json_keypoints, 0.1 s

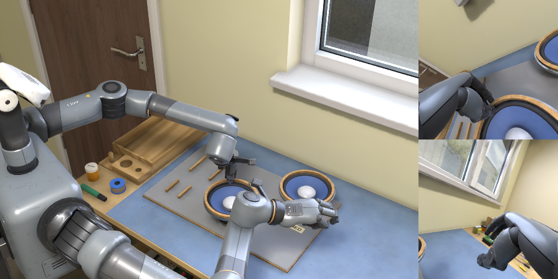R 658 -353 180, 61 -11 -79, 54 -66 51, 44, tips 17 16 124, 26 77 124, 6 77 124, -13 40 67. L 633 -4 108, 0 2 -100, -71 -71 -2, 2, tips 17 -36 124, 24 -56 125, 6 -53 125, -13 -42 57. Base. Camera -146 -1007 1193, 46 66 -59, 80 -60 -4
{"right": {"points": [585.4, -338.9, 274.5, 640.7, -331.2, 163.6, 675.7, -374.0, 196.7], "thumb": [16.7, 16.3, 123.8], "index": [26.3, 77.0, 124.5], "middle": [5.6, 77.4, 124.3], "ring": [-13.1, 40.2, 66.8]}, "left": {"points": [633.3, -6.4, 228.0, 625.8, -11.2, 107.8, 641.2, 4.1, 108.2], "thumb": [17.0, -35.9, 123.7], "index": [24.2, -55.6, 124.8], "middle": [5.6, -52.7, 124.7], "ring": [-13.5, -42.0, 56.6]}, "base": [0.0, 0.0, 0.000]}

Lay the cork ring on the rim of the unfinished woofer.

{"right": {"points": [585.3, -338.8, 274.6, 640.6, -331.0, 163.6, 675.7, -373.9, 196.9], "thumb": [16.6, 16.1, 123.8], "index": [26.6, 77.0, 124.4], "middle": [5.6, 77.6, 124.4], "ring": [-13.1, 40.4, 67.4]}, "left": {"points": [633.3, -6.3, 228.2, 625.1, -11.9, 108.0, 642.0, 4.9, 108.4], "thumb": [17.0, -35.5, 123.5], "index": [24.3, -57.6, 124.8], "middle": [5.6, -54.7, 124.7], "ring": [-13.3, -41.3, 57.1]}, "base": [-0.1, 0.0, 0.000]}
